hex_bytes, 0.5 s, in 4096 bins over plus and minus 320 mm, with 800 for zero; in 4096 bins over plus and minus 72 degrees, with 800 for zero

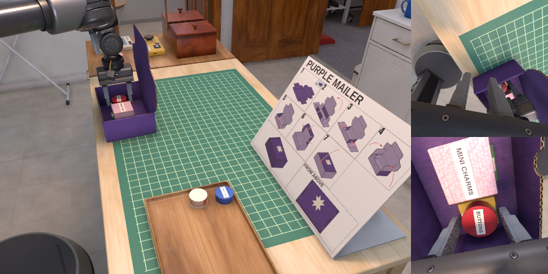R -299 583 1037, -1 100 0, -94 0 -35, 64. L -370 462 1178, 11 97 -19, 94 -17 -31, 29. Base. Camera 624, 0 58 81, 100 0 0

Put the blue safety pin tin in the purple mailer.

89F8086978008008006B0800800800800800800BCA800800800
